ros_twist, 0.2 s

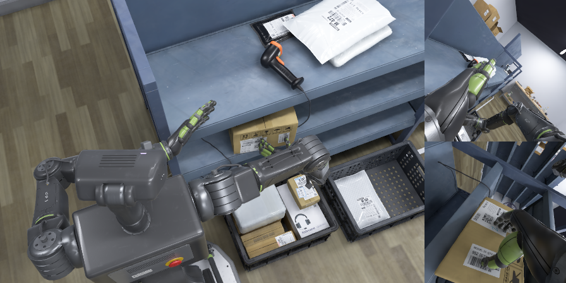R 316 -531 715, 96 -13 -25, 13 99 0, 79, tips 16 -2 124, 21 92 126, 4 92 125, -12 93 121, -28 94 107. L 223 -272 1115, -48 -88 -4, -87 48 -11, 30, tips 56 -104 74, 27 -144 97, 4 -153 102, -18 -145 97, -40 -123 85. Camera -346 -106 2211, 45 -12 -89, -35 -94 -5

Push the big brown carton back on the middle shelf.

right_twist: {linear: {x: 0.026, y: 0.002, z: 0.000}, angular: {x: 0.00, y: 0.00, z: 0.00}}
right_gripper: {position: 0.076}
right_thumb: {thumb_x: -0.001, thumb_y: -0.006, thumb_z: 0.000}
right_index: {index_x: 0.000, index_y: 0.000, index_z: 0.000}
right_middle: {middle_x: 0.000, middle_y: 0.000, middle_z: 0.000}
right_ring: {ring_x: 0.000, ring_y: 0.000, ring_z: 0.000}
right_little: {little_x: 0.000, little_y: 0.000, little_z: 0.000}
left_twist: {linear: {x: 0.000, y: 0.000, z: 0.000}, angular: {x: 0.00, y: 0.00, z: 0.00}}
left_gripper: {position: 0.030}
left_thumb: {thumb_x: 0.000, thumb_y: 0.000, thumb_z: 0.000}
left_index: {index_x: 0.000, index_y: 0.000, index_z: 0.000}
left_middle: {middle_x: 0.000, middle_y: 0.000, middle_z: 0.000}
left_ring: {ring_x: 0.000, ring_y: 0.000, ring_z: 0.000}
left_little: {little_x: 0.000, little_y: 0.000, little_z: 0.000}
